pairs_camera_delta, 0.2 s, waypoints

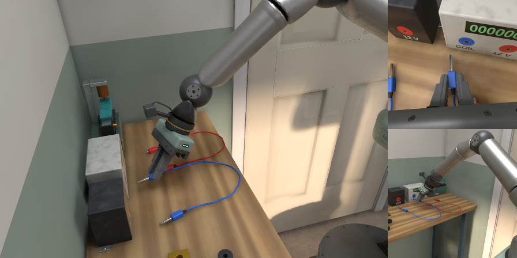R -95 106 753, -45 87 21, -51 -44 74, 13. Camera 1351, -5 -84 -54

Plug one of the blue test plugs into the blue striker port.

position x=-14 y=-27 z=+36 rotation rx=+0.2 ry=+3.2 rz=+2.0 grip=-13
